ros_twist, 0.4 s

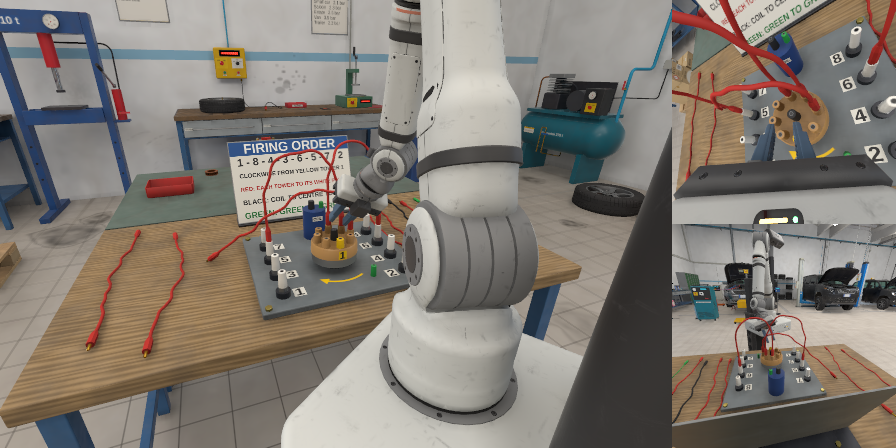R 420 -255 159, 65 -11 -75, -57 -73 -39, 25. Base. Camera -31 344 475, 56 -72 -40, -79 -61 0

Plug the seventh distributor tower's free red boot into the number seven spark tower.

twist: {linear: {x: 0.085, y: 0.084, z: -0.005}, angular: {x: 0.43, y: -0.17, z: -0.54}}
gripper: {position: 0.032}
cmd_vel: {linear: {x: 0.000, y: 0.000}, angular: {z: 0.000}}
